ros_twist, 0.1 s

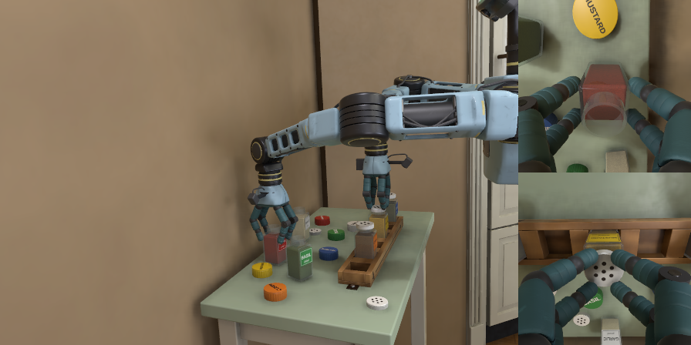R 379 -4 118, 0 0 -100, 0 100 0, 11, tips 20 -14 130, 19 14 130, -19 14 130, -19 -15 130. L 602 189 74, 0 1 -100, 99 -15 -1, 43, tips 18 29 131, 19 -30 131, -19 -30 131, -19 29 131. Base. Camera 135 1168 420, 45 -88 -17, -90 -44 -7

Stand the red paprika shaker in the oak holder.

right_twist: {linear: {x: 0.002, y: 0.001, z: 0.051}, angular: {x: 0.00, y: 0.00, z: 0.00}}
right_gripper: {position: 0.000}
right_thumb: {thumb_x: 0.000, thumb_y: 0.000, thumb_z: 0.000}
right_index: {index_x: 0.000, index_y: 0.000, index_z: 0.000}
right_middle: {middle_x: 0.000, middle_y: 0.000, middle_z: 0.000}
right_ring: {ring_x: 0.000, ring_y: 0.000, ring_z: 0.000}
left_twist: {linear: {x: 0.000, y: 0.000, z: 0.000}, angular: {x: 0.00, y: 0.00, z: 0.00}}
left_gripper: {position: 0.025}
left_thumb: {thumb_x: 0.000, thumb_y: -0.042, thumb_z: -0.017}
left_index: {index_x: 0.000, index_y: 0.060, index_z: -0.026}
left_middle: {middle_x: 0.000, middle_y: 0.059, middle_z: -0.026}
left_ring: {ring_x: 0.000, ring_y: -0.063, ring_z: -0.026}
cmd_vel: {linear: {x: 0.000, y: 0.000}, angular: {z: 0.00}}
